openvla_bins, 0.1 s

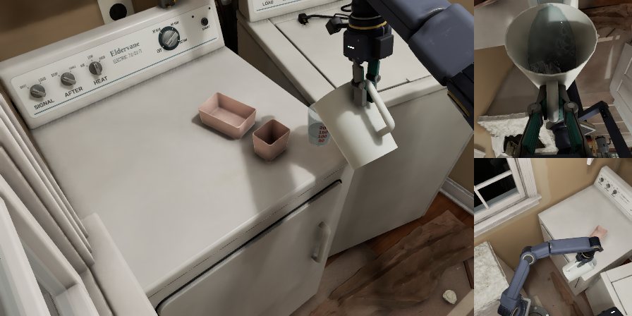R 250 -121 751, 16 80 58, 86 -40 31, 12. Camera 1618, -3 -66 -75

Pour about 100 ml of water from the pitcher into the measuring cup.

129 128 128 126 128 128 1
